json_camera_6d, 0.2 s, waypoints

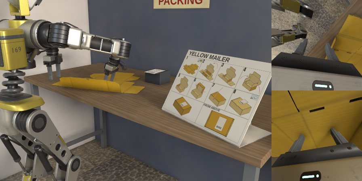R -170 -53 1640, -29 88 38, -34 28 -90, 90. L -454 -81 1486, 1 96 29, 33 -28 90, 60. Base. Camera 438, -1 -96 -29
{"right": {"position": [-0.170, -0.053, 1.640], "rotation": [0.896, 0.389, -0.215, -0.336, 0.275, -0.901], "gripper": 0.090}, "left": {"position": [-0.454, -0.081, 1.486], "rotation": [-0.943, -0.085, 0.321, 0.332, -0.276, 0.902], "gripper": 0.060}, "base": [0.000, 0.000, 0.000]}

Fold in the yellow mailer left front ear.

{"right": {"position": [-0.171, -0.038, 1.641], "rotation": [0.900, 0.382, -0.210, -0.327, 0.275, -0.904], "gripper": 0.090}, "left": {"position": [-0.452, -0.080, 1.488], "rotation": [-0.943, -0.087, 0.321, 0.332, -0.273, 0.903], "gripper": 0.060}, "base": [0.000, 0.000, 0.000]}
